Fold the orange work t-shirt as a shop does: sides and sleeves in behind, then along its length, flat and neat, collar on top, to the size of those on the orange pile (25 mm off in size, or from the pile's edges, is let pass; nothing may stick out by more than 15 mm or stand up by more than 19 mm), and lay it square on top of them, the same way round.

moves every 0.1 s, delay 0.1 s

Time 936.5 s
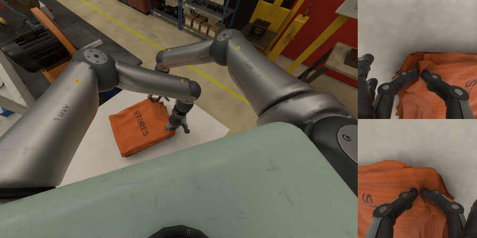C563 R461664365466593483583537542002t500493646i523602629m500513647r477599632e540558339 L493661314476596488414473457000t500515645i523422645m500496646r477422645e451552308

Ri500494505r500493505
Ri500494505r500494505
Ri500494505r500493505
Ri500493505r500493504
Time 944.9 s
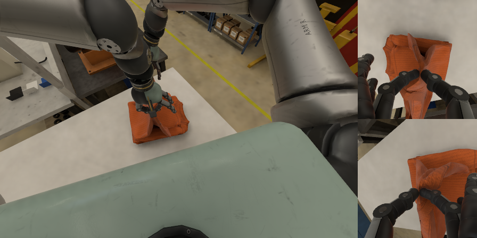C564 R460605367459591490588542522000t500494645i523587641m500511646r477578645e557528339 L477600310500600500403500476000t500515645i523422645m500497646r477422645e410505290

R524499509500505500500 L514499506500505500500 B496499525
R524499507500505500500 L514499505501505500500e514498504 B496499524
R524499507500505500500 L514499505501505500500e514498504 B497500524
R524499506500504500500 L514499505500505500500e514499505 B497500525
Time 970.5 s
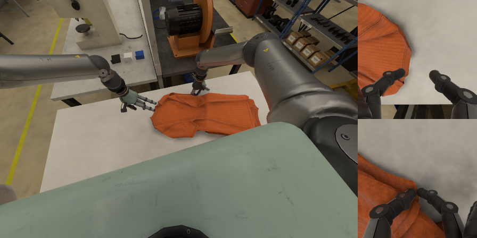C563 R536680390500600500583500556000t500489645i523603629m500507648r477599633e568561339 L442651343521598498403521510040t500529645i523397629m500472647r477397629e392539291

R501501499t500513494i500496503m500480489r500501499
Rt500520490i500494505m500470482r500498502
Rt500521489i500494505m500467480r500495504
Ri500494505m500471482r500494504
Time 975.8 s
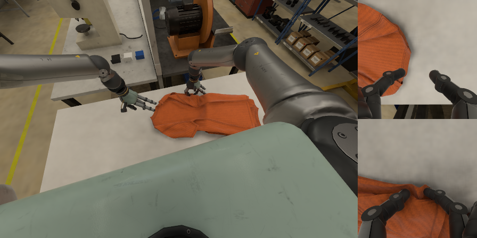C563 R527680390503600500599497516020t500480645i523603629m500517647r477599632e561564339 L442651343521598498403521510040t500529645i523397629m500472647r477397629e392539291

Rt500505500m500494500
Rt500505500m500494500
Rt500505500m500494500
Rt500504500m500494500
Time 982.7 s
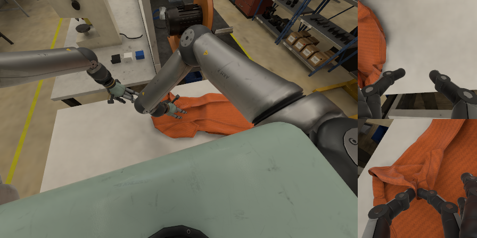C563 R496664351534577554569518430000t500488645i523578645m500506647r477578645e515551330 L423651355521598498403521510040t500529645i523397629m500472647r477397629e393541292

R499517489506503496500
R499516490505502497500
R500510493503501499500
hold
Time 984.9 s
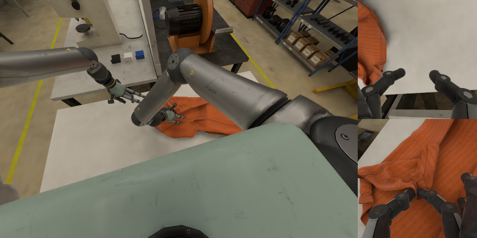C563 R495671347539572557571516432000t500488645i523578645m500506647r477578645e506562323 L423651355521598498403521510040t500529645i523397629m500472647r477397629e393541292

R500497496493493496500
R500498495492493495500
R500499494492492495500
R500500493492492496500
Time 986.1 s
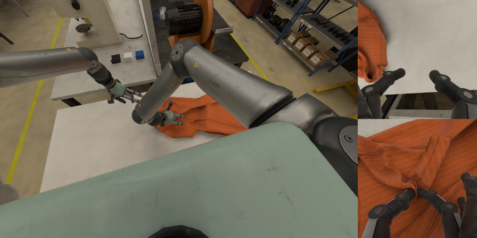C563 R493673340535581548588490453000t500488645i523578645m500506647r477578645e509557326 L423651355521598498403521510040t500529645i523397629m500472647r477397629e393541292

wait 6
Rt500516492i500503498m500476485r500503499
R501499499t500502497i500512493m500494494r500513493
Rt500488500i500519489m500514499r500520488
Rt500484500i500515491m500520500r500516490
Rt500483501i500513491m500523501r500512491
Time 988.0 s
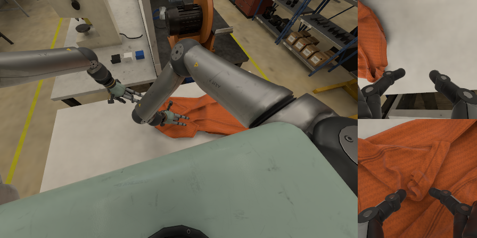C563 R493672341535581548588490453037t500472645i523602629m500527646r477598633e509557326 L423651355521598498403521510040t500529645i523397629m500472647r477397629e393541292

Rr500504496
R500495497499500500500
R497489495498500501500
R495484493498500502500
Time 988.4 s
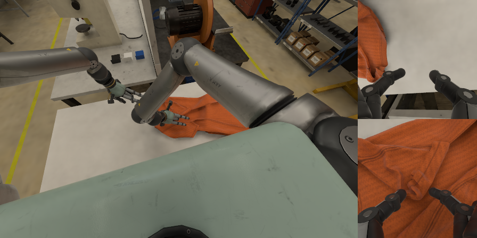C563 R493671340535581547588489453037t500472645i523603629m500527646r477598633e509557326 L423651355521598498403521510040t500529645i523397629m500472647r477397629e393541292

R495483492497500502500r500504496e502484503
R497484491496500503500
R499486491496500503500
R502487489495500504500
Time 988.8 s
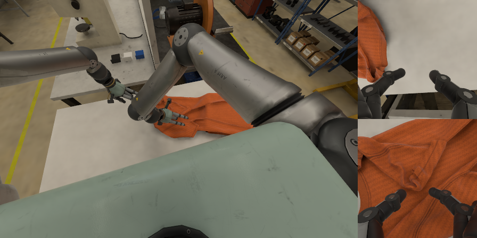C563 R490663337531585543588491454037t500472645i523603629m500527646r477597634e510549328 L423650355521598498403521510040t500529645i523397629m500472647r477397629e393541292

R505487487494501505500r500504496
R507487486494501505500
R508487485493501505500
R509488484493501506500
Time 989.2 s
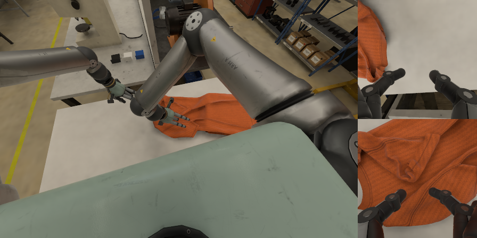C563 R492658331525590535588493454037t500472645i523603629m500527646r477597634e517544331 L423650355521598498403521510040t500529645i523397629m500472647r477397629e393541292

R510490484493501506500r500504497
R511492484493501505500
R512494483492501505500
R512496483493501505500r500504496
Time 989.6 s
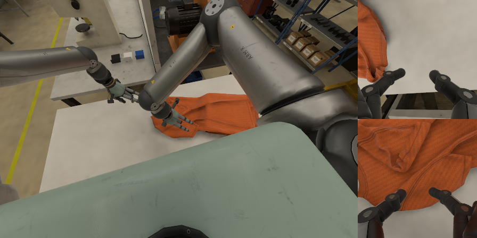C563 R495655324518595525588496453037t500472645i523603629m500527646r477599633e528539336 L423650355521598498403521510040t500529645i523397629m500472647r477397629e393541292

R512498484493501506500
R513499485493502505500r500504497
R515499486493502505500r500502498
R516500487494501505500r500504497
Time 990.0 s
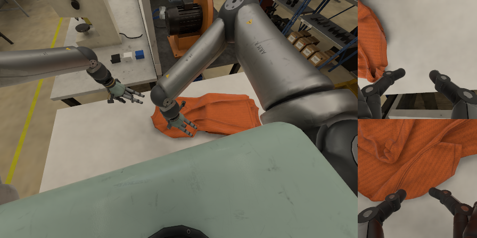C563 R500654317511598515587498451037t500472645i523603629m500527646r477601631e539539339 L423650355521598498403521510040t500529645i523397629m500472647r477397629e393541292

R516501487494501505500
R516501487494502504500r500501499e529500503
R516501489494502504500
R515501490495501503500r500501499
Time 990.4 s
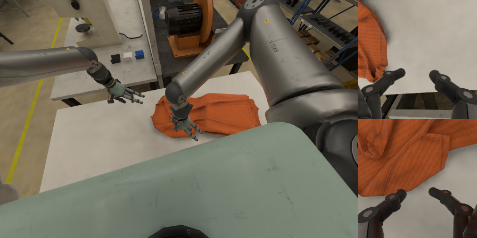C564 R507655311504600506586499449037t500472645i523603629m500527646r477601630e552540341 L423651355521598498403521510040t500529645i523397629m500472647r477397629e393541292

R514502490496501503500
R509501493497501502500
R505500496
hold
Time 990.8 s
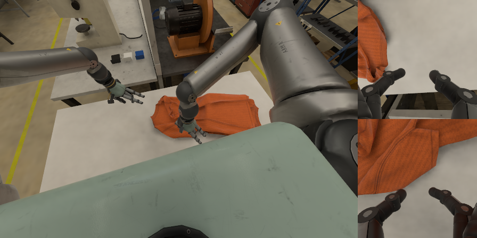C564 R511656308500600500586500448037t500472645i523603629m500527646r477601631e562542341 L423651355520598498403521510040t500529645i523397629m500472647r477397629e393541292

hold
hold
hold
L508499503501503500500t500502500m500498500
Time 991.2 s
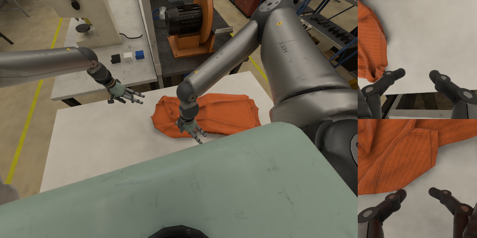C563 R512656308500600500586500448037t500472645i523603629m500527646r477601631e563542341 L423651355521598498403521510040t500529645i523397629m500472647r477397629e393541292

L515499507502505500500t500506500m500495500
L519500509503507501500t500509500m500491500
L520501510503507502500t500510500m500491500
L522502511503508501500t500507500
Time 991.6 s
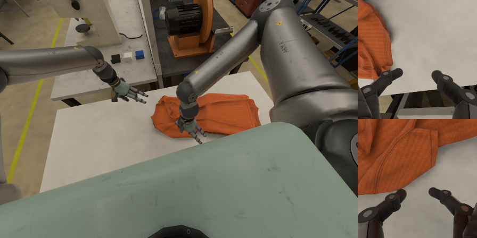C563 R512656308500600500586500448037t500472645i523603629m500527646r477601631e563542341 L429651358520598499404520519051t500535645i523397629m500466647r477397629e396542294

L523502511504509501500
L523503511504510501500
L523505511504510501500
L524506510504510501500
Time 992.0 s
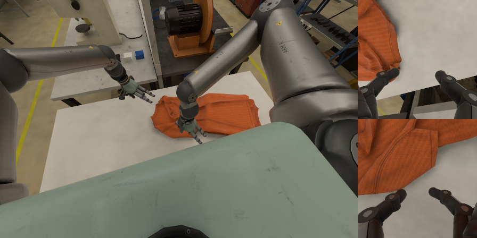C564 R512656308500600500586500448037t500472645i523603629m500527646r477601631e562542341 L439653364518598502407517533061t500540645i523397629m500462647r477397629e404543299

L524507509505510502500
L523507509505509502500e519510509
L523508508504509501500e520513506
L522509506504510501500
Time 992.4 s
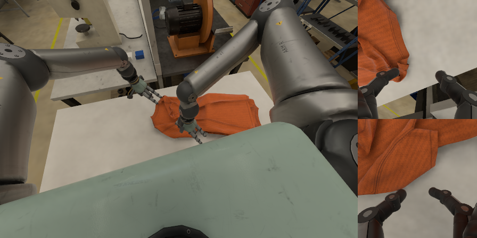C564 R512655308500600500586500448037t500472645i523603629m500527646r477601631e562541341 L450657369517598506413512549061t500540645i523397629m500462647r477397629e414547303

L521509505505510501500
L519510504505509501500
L519512503505509501500
L516515503505508500500
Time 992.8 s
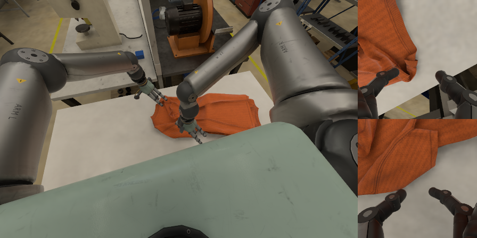C564 R512656308500600500586500448037t500472645i523603629m500527646r477601631e562542341 L458661371516598509420507560061t500540645i523397629m500462647r477397629e419550305

L515517502504507500500e510522500
L512518501504506500500e509521500
L510516500504505500500
L506509500503503500500
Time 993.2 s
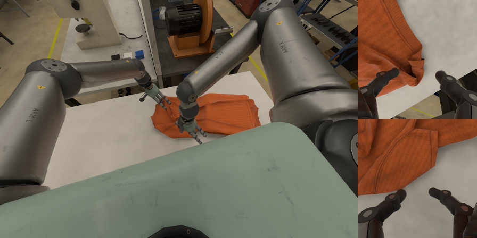C564 R512656308500600500586500448037t500472645i523603629m500527646r477601631e562542340 L465670373517598514428503569061t500540645i523397629m500462647r477397629e424558305

hold
hold
hold
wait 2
L498499498
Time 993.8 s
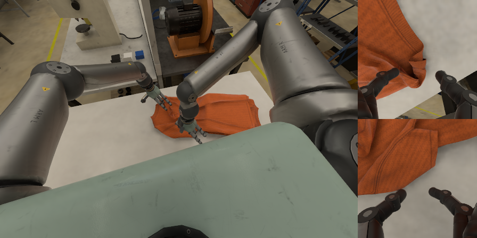C564 R512656308500600500586500448037t500472645i523603629m500527646r477601631e562542341 L465671373517597515428502570061t500540645i523397629m500462647r477397629e424558305

hold
hold
hold
L499502499
L499506499
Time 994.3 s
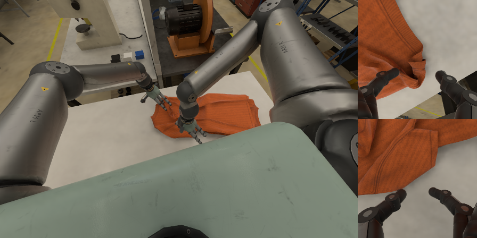C564 R512656308500600500586500448037t500472645i523603629m500527646r477601631e562542341 L465671373517597515428502570061t500540645i523397629m500462647r477397629e424559305

L500509498
L501510498
L501510498
L500510498
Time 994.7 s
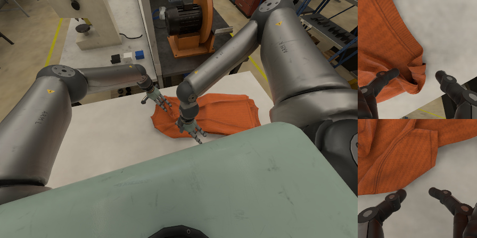C564 R512656308500600500586500448037t500472645i523603629m500527646r477601631e562542341 L465675373517597515428502570061t500540645i523397629m500462647r477397629e425561305

L500509498e505515499
L499507499e504514498
L497504501
L495500503501500499500
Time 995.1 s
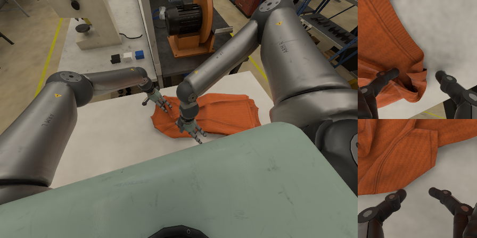C564 R512656308500600500586500448037t500472645i523603629m500527646r477601631e562542341 L465679373517597515428502570061t500540645i523397629m500462647r477397629e426566304

L494499504
L492499505502500499500
L493499505502500498500
L494499504
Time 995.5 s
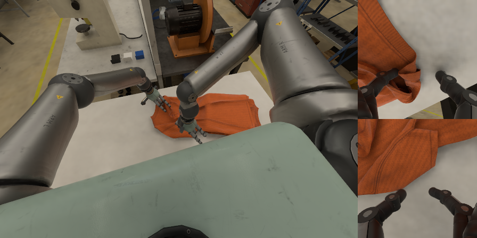C564 R512656308500600500586500448037t500472645i523603629m500527646r477601631e562542341 L463679375519597516428502570061t500540645i523397629m500462647r477397629e426567304

L494499504501500499500
L494499504502500499500
L493499504502500499500
L494499505502500499500
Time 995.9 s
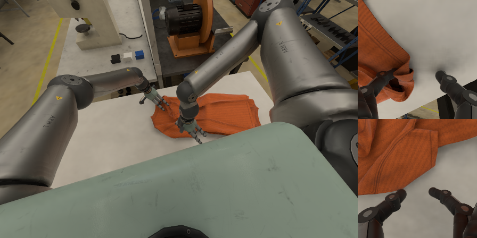C564 R512656308500600500586500448037t500472645i523603629m500527646r477601631e562542341 L460679378521596518428502570061t500540645i523397629m500462647r477397629e425568304

L493499505502500499500
L494499504
L493498504501500499500
L494498504502500498500
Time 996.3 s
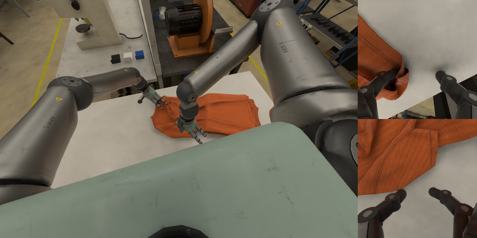C564 R512656308500600500586500448037t500472645i523603629m500527646r477601631e562542341 L457679381522595520429502570061t500540645i523397629m500462647r477397629e425569303

L493499504
L493499504501500499500
L495500504
L495501503
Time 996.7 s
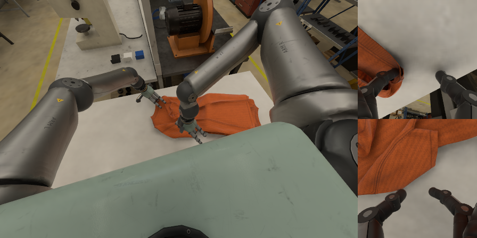C564 R512656308500600500586500448037t500472645i523603629m500527646r477601631e562542341 L455679383524595522429502570061t500540645i523397629m500462647r477397629e425570303

L498500501
L499498500
L499492498
L499485498
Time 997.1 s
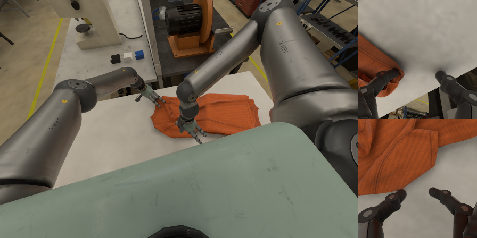C564 R512656308500600500586500448037t500472645i523603629m500527646r477601631e562542341 L454680384524595522429502570061t500540645i523397629m500461647r477397629e426571303

L500482498500498500500
L500481496498496501500
L499481494497495502500
L500481491497494502500
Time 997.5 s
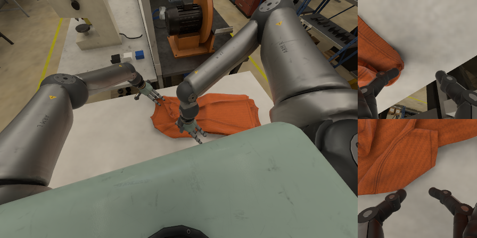C564 R512656308500600500586500448037t500472645i523603629m500527646r477601631e562542341 L453673384523595522427502568061t500540645i523397629m500461647r477397629e422565303

L499481487496493502500
L499482485496493501500
L499485483496493501500
L498487481496493502500
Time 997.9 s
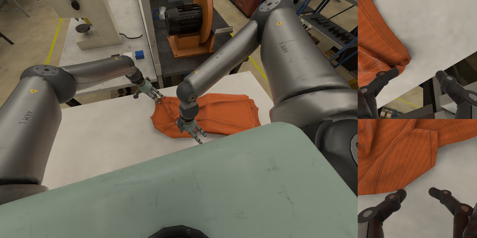C564 R512656308500600500586500448037t500472645i523603629m500527646r477601631e562542341 L453665380518597519420504560061t500540645i523397629m500461647r477397629e417559303

L498490481497494501500
L499492484497496501500
L499495490498498501500
hold
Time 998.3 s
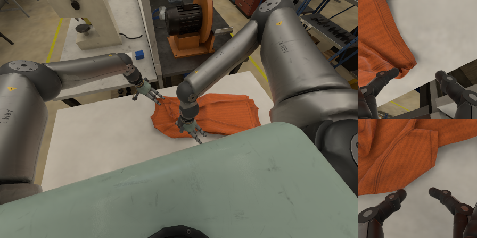C563 R512656308500600500586500448037t500472645i523603629m500527646r477601631e562542341 L452661372515598516415504553061t500540645i523397629m500461647r477397629e412555302

hold
hold
hold
L500499498
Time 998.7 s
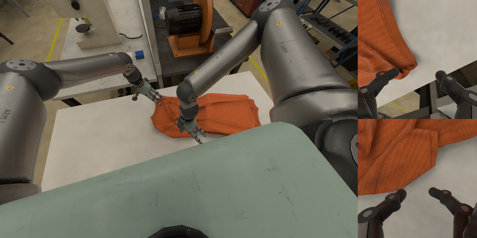C564 R512656308500600500586500448037t500472645i523603629m500527646r477601631e562542341 L452661372514598515415504552061t500540645i523397629m500461647r477397629e412554302

R500499499500502501500
R500500498500505501500
R500500498500508500500
R499500498500510500500
R499501497500511500500
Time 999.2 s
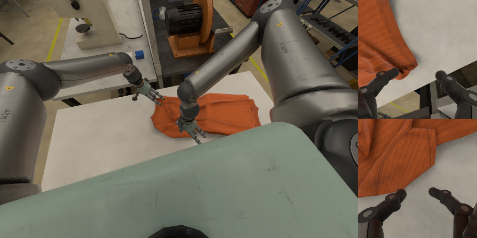C564 R512656308500600500582500442037t500472645i523603629m500527646r477601631e563542341 L452661372514598515415504552061t500540645i523397629m500461647r477397629e411554302

R499502497500512500500
R499503497500512500500
R499504497500513500500
R500505498500514500500
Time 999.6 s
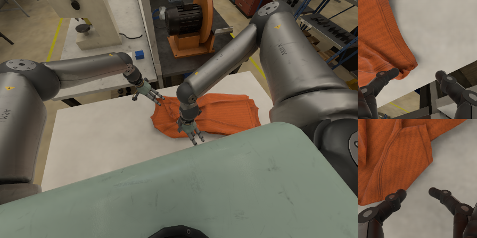C564 R511657307500600500570500429037t500472645i523603629m500527646r477601631e563544341 L452661372514598515415504552061t500540645i523397629m500461647r477397629e412554302

R500506498500514500500
R500507497500514500500
R499508497500514500500e498508500
R499509498501514500500e497507501
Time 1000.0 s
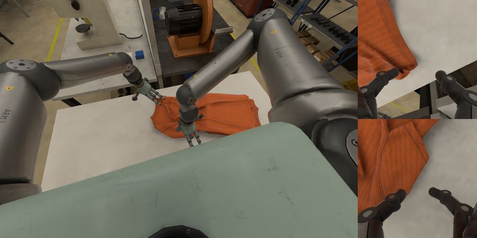C564 R511660307500600500554500416037t500472645i523603629m500527646r477601631e563548341 L452661372514598515415504552061t500540645i523397629m500461647r477397629e412554302

R500510498500514500500e499508500
R500511498500514500500
R500511499500514500500
R500511499500513500500
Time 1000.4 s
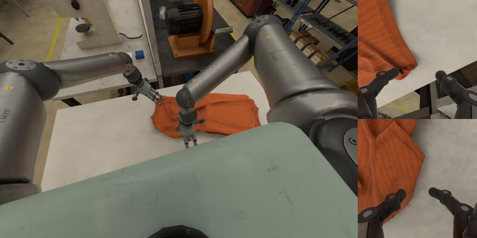C564 R511664306500600500535500406037t500472645i523603629m500527646r477601631e562551341 L452661372514598515415504552061t500540645i523397629m500461647r477397629e412554302

R500511499500513500500
R500514498500512500500
R500518499501511500500
R500521499500510500500
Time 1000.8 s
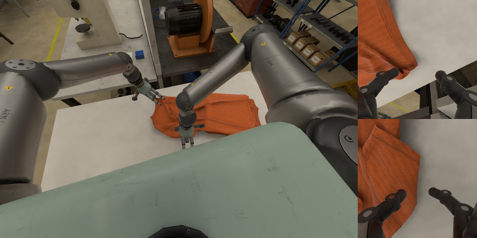C564 R511670306500600500516500401037t500472645i523603629m500527646r477601631e562557340 L452660372514598515415504552061t500540645i523397629m500461647r477397629e412554302

R500523499500509500500
R501518500501507500500
R500508499
hold
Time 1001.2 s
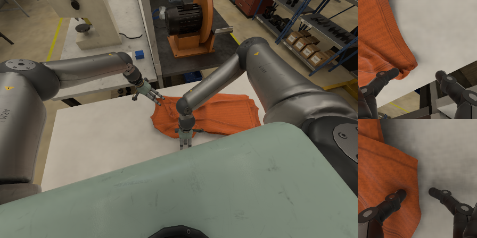C564 R511679306501600500502500400037t500472645i523603629m500527646r477601631e562564339 L452660372514598515415504552061t500540645i523397629m500461647r477397629e412554302

hold
hold
R500501500502500500500t500501500m500499500
R500501501505500501500t500504500m500496500
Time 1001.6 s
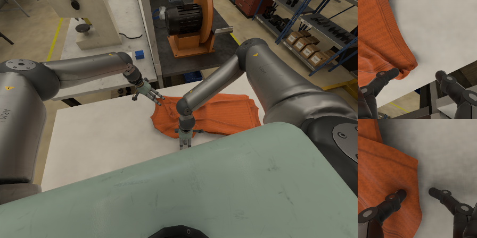C563 R511679306500600501502501400036t500473644i523603629m500527646r477601631e562565339 L452660372514598515415504552061t500540645i523397629m500461647r477397629e412554302

R500500501504500501500
R500500501502500500500t500503501m500496501
R500500502502500500500t500504500m500496500
R500500502m500496500
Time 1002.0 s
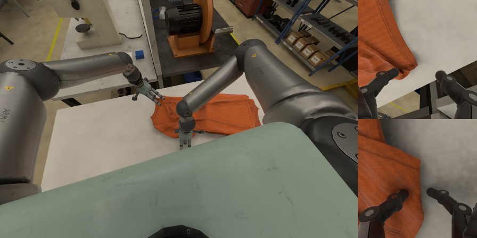C563 R511680307500600506502506400029t500476645i523603629m500523647r477601631e561565339 L452660372514598515415504552061t500540645i523397629m500461647r477397629e412554302

R500500502501500500500t500504500m500495500
R500500502501500500500t500504500m500495500
R500500501501500500500m500496500
R500500501501500500500t500503500m500495500e502503499
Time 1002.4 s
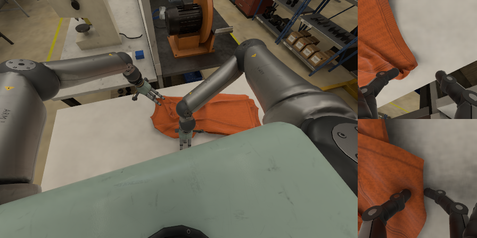C563 R511680308500600508502508400019t500481644i523603629m500518646r477601631e561565339 L452661372514598515415504552061t500540645i523397629m500461647r477397629e412554302

R500500502501500500500t500503500m500496500e506506498
R500499502t500503501m500496500e506507497
R501499501t500503501m500495500e506503499
R500500501t500503501
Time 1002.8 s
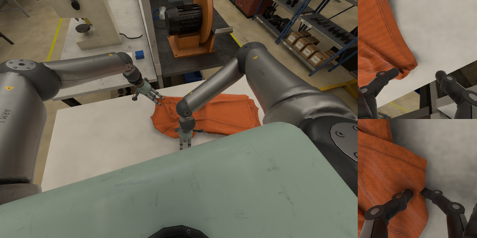C563 R511680309500600509502509400011t500484644i523603629m500513646r477601631e562567338 L452661372514598515415504552061t500540645i523397629m500461647r477397629e412554302

Rt500504500m500495500
Rt500505500m500495500
R500500499t500505500m500495500
Rt500505500m500495500
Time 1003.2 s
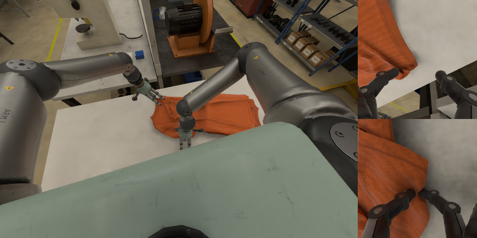C563 R511680310500600509502509400001t500489645i523603629m500508647r477601631e563567338 L452661372514598515415504552061t500540645i523397629m500461647r477397629e412554302

Rt500505500m500494500
Rt500501500m500493499
Rt500505498i500499501m500492497
Rt500513494i500495504m500481490r500499501
Rt500520490i500494505m500472483r500496503
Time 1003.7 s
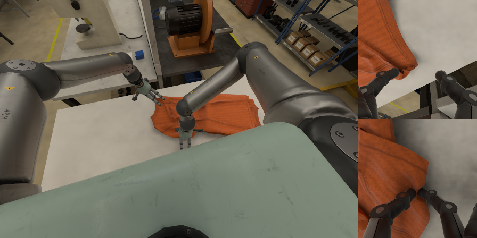C563 R511679310500600509502509400000t500489646i523602630m500506648r477601631e563567338 L452661372514598515415504552061t500540645i523397629m500461647r477397629e412554302

Rt500522489i500494505m500469481r500493506
Ri500494505r500493505
Ri500494505r500494505
Ri500493505r500493505
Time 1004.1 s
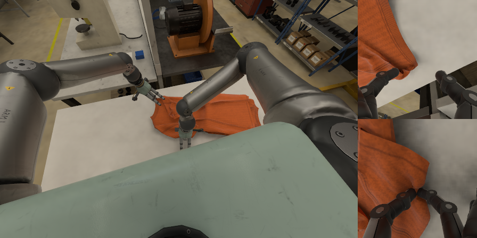C563 R511680310500600509502509400000t500490645i523595636m500506648r477593637e563567338 L452661372514598515415504552061t500540645i523397629m500461647r477397629e412554302

Ri500493504r500493504
Ri500494504r500496503
Ri500493504r500497502
Ri500493504r500496502
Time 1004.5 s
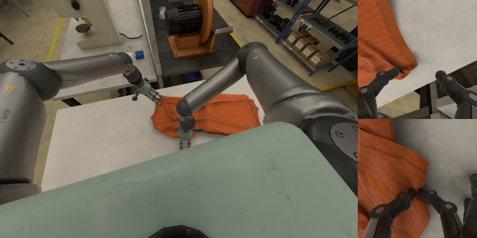C563 R511680310500600509502509400000t500490645i523588640m500506648r477588641e563567338 L452661372514598515415504552061t500540645i523397629m500461647r477397629e412554302

Ri500495502r500499500
Ri500496502r500499500
Ri500496502r500497501
Ri500495502r500495502
Ri500496502r500495502
Rr500495502
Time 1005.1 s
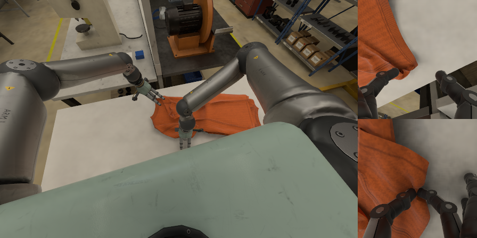C563 R511679310500600508502508400000t500490645i523580644m500506648r477580644e563567338 L452661372514598515415504552061t500540645i523397629m500461647r477397629e412554302

hold
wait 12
R499496500500500500500
R497490500499499500500
R496486501498499500500
